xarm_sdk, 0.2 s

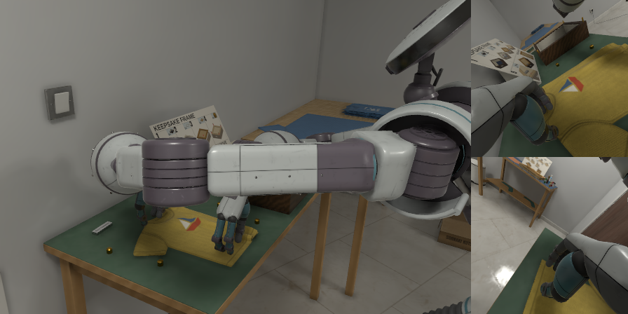R 504 266 43, -1 1 -100, -17 98 1, 40, tips 21 28 153, 30 88 155, 5 88 154. L 790 320 44, 1 -1 -100, -17 99 -1, 40, tips 21 -28 153, 30 -88 155, 6 -88 155. Base. Camera -72 1013 637, 58 -74 -34, -78 -62 3
right.set_servo_cartesian([504.5, 266.4, 42.6, 179.6, -0.4, -170.0])
right.set_gripper_position(287)
right.move_thumb(21.2, 27.7, 153.1)
right.move_index(29.7, 88.3, 155.0)
right.move_middle(5.3, 88.2, 154.4)
left.set_servo_cartesian([789.8, 320.0, 43.9, -179.6, 0.4, -170.1])
left.set_gripper_position(286)
left.move_thumb(21.4, -27.9, 153.2)
left.move_index(29.6, -88.2, 154.6)
left.move_middle(6.0, -88.4, 154.6)
base.move(0.0, 0.0, 0.0)

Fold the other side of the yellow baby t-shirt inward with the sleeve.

right.set_servo_cartesian([504.3, 263.5, 34.2, 179.6, -0.4, -170.0])
right.set_gripper_position(289)
right.move_thumb(21.4, 27.4, 153.2)
right.move_index(29.7, 88.4, 155.0)
right.move_middle(5.3, 88.2, 154.3)
left.set_servo_cartesian([789.4, 319.0, 35.9, -179.6, 0.4, -170.1])
left.set_gripper_position(289)
left.move_thumb(21.5, -27.5, 153.2)
left.move_index(29.5, -88.3, 154.6)
left.move_middle(6.0, -88.5, 154.5)
